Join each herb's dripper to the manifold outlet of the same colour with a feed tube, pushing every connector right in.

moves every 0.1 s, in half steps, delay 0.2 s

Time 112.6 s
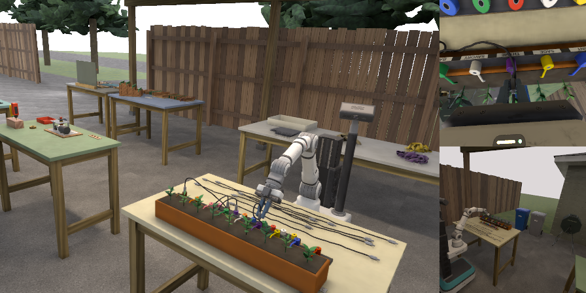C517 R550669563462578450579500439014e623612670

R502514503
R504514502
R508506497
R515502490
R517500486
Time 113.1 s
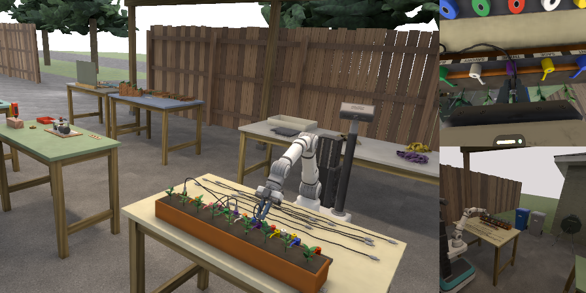C517 R551671563462578450579500439014e623612670

R513500490
hold
R492492506
R484484512
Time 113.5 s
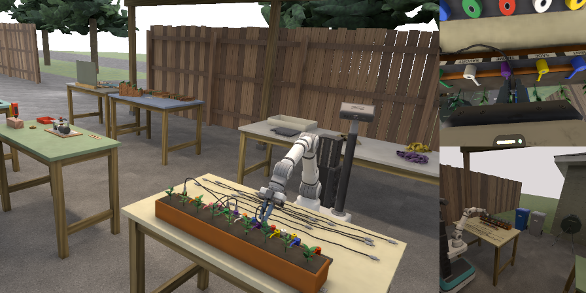C517 R553672561462578450579500439014e624612669

R483482514
R487490510
R495500504
R498506501
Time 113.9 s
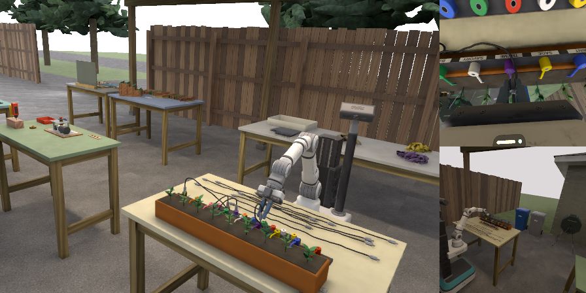C517 R551669563462578450579500439014e623612670

hold
R500502500
hold
hold
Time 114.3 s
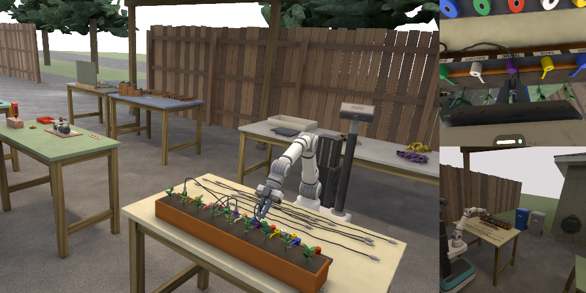C517 R550670563462578450579500439014e623612670

R498504501
R497508500
R497512500
R500514500
R501516502
R501518502
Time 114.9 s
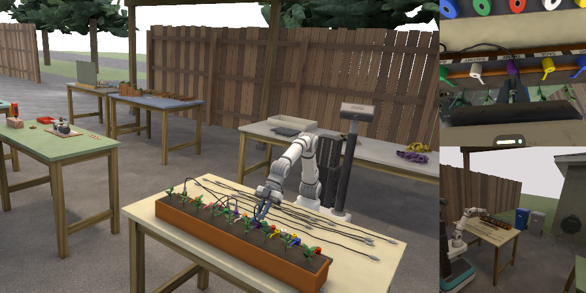C517 R550671563462578450579500439014e622612670

R500526500503500498500
R500536500
R499544498508500494500
R498548497
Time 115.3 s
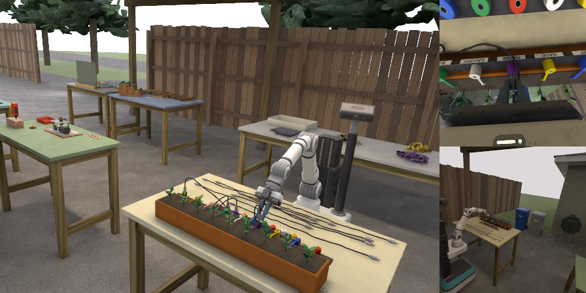C517 R550672563461577449580500439014e623612670

R496540495
R496530498
R499516498
R500504500502500499500
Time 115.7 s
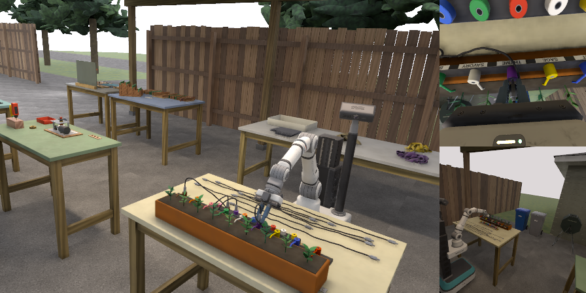C517 R550675563462578450580500439014e622613669

R500500500
R500496500
R500496500500500500500
hold
